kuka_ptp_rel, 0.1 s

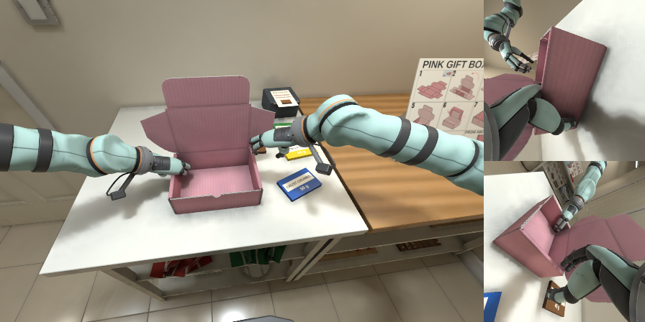R joints 64 69 -47 119 88 -58 3, 517 -137 961, 39 -1 -92, 29 95 12, 46, tips 13 10 104, 18 69 105, 3 69 105. L joints 110 60 -120 106 -26 4 81, 542 104 883, 49 -9 -87, 8 100 -6, 5, tips 13 -28 104, 18 -45 105, 4 -45 104. Torso joints 204. Base. Head -8 38. Camera 169 -13 1324, 66 -11 -74, -14 -99 2

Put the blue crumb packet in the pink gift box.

R: PTP_REL {A1 0.36, A2 0.27, A3 -0.44, A4 0.71, A5 -1.47, A6 -1.62, A7 6.20}
R: GRIP(53.1)
R: SET_thumb({thumb_x -0.1, thumb_y -2.5, thumb_z 0.0})
R: SET_index({index_x 0.0, index_y 1.8, index_z 0.0})
R: SET_middle({middle_x 0.0, middle_y 1.1, middle_z 0.0})
L: GRIP(0.0)
